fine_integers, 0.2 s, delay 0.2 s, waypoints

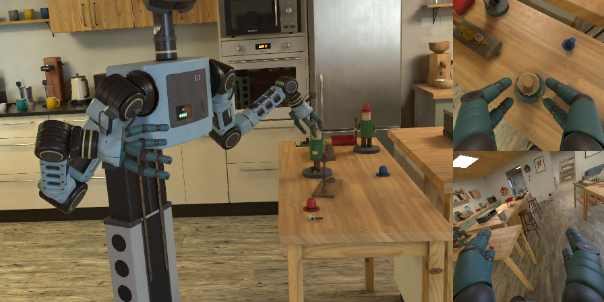R 286 -363 359, 75 64 -19, 56 -76 -33, 112, tips 19 -66 131, 19 66 131, -19 66 131, -19 -66 131. L 204 711 187, 26 46 -85, 84 -54 -4, 51, tips 19 33 131, 19 -34 131, -19 -33 131, -19 33 131. Base. Camera 953 -1235 599, -49 84 -22, 87 49 -7
28573,-36308,35853,-19963,-3675,-14493,11170,1858,-6584,13116,1857,6569,13121,-1857,6569,13121,-1857,-6568,13122,20364,71100,18716,-24356,-13146,-6676,5078,1862,3333,13077,1857,-3365,13089,-1857,-3320,13112,-1857,3265,13059,0,0,0

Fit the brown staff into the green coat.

28587,-36388,35824,-19954,-3674,-14496,11170,1858,-6583,13117,1857,6567,13123,-1857,6567,13123,-1857,-6567,13123,20765,70146,21870,-24383,-13072,-6704,5028,1866,3311,13075,1857,-3327,13085,-1857,-3312,13088,-1857,3213,13069,-2,-25,-4
